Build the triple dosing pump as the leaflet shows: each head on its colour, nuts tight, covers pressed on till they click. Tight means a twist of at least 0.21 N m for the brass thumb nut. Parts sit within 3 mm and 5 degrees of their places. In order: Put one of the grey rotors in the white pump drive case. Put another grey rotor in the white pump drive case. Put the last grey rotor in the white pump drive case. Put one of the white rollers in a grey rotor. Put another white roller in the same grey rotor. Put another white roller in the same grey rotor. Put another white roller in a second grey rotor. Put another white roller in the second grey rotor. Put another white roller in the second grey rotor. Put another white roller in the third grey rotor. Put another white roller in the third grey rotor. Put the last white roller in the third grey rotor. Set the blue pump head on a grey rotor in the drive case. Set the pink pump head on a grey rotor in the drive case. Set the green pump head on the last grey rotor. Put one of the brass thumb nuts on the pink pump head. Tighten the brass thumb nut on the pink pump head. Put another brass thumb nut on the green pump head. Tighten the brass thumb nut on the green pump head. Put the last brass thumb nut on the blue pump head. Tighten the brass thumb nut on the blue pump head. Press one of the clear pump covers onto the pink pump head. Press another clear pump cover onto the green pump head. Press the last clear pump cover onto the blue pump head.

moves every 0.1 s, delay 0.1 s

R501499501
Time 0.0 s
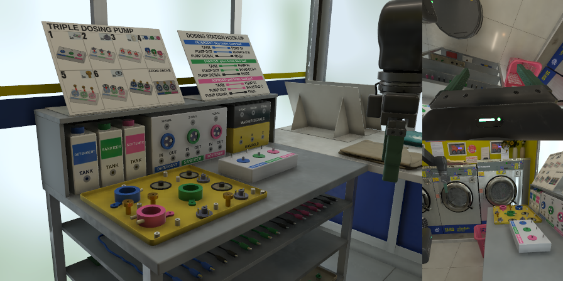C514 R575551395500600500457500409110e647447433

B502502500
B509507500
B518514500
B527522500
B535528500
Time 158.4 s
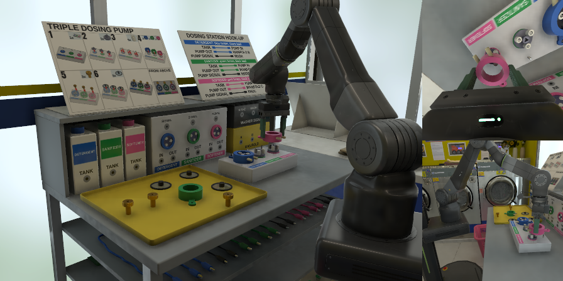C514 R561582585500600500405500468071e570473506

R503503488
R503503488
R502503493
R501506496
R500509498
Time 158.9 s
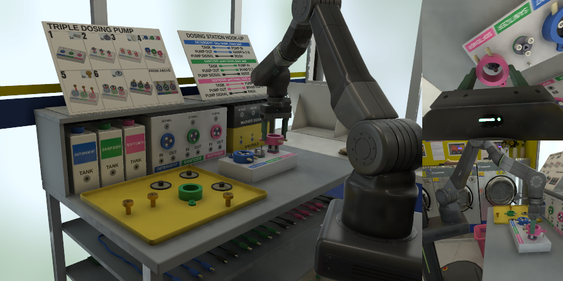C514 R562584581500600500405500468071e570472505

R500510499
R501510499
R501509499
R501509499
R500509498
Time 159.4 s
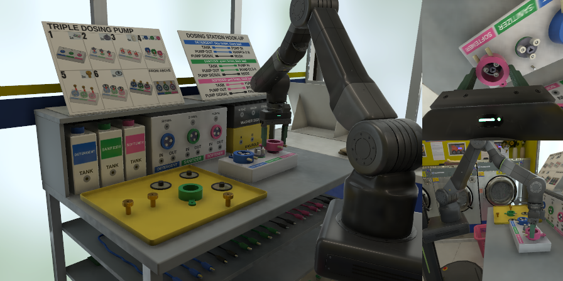C514 R562590581500600500405500468071e570475508

R500507498
R500503499
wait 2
R501500499500500500514
R501500499500500500508
hold
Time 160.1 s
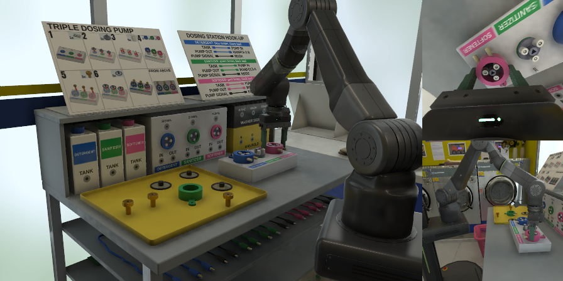C514 R562592581500600500405500468071e569475508

hold
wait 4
R500499499
hold
hold
hold
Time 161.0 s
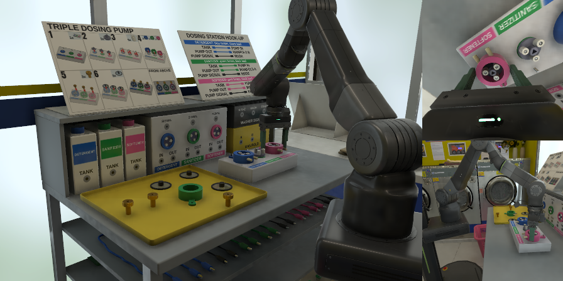C514 R562592581500600500405500468079e569476509

R500491499
R500482498
R496475494500499500500
R491474488500498500506
R482482478500497500500
R473492469500497500500
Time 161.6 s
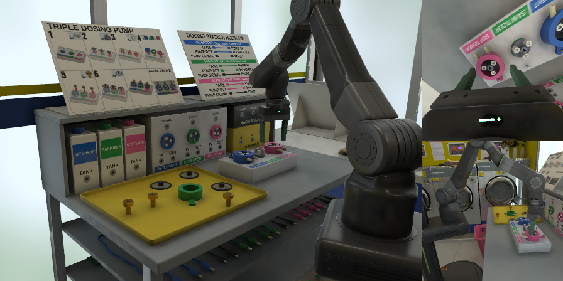C514 R560582578500600500406500466080e569469501

R467499463500497500500
R466500460
R466501459500498501500
R465501460500497501500
R465502460500497500500
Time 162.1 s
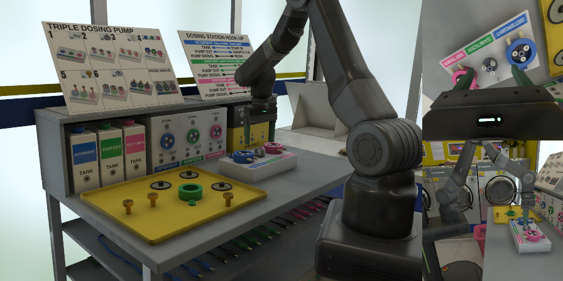C514 R544582560500600500407500462085e563464491

R465502459500497500500
R465501459
R465500460499497501500
R465501460499497500500
R466501460500497500500
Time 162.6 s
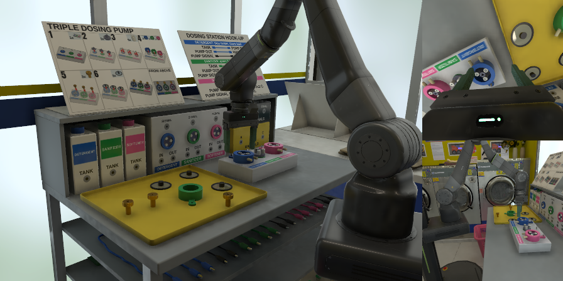C514 R525583539500600500409500458085e555460479

R465502459500497501500
R466502459500497501500
R466504460
R466507461499498500500
R466511461499497500500
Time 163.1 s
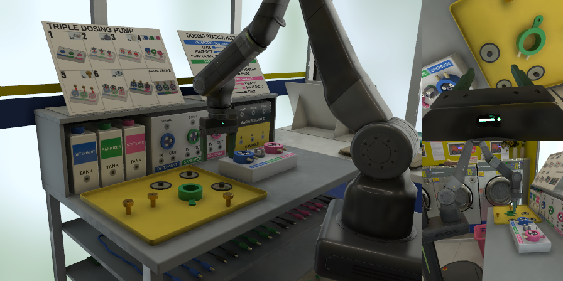C514 R504585516500600501412500453085e545460467

R468514463500497501500
R473517468500497501500
R479519474500497500500
R485516483499497500500
R492511490
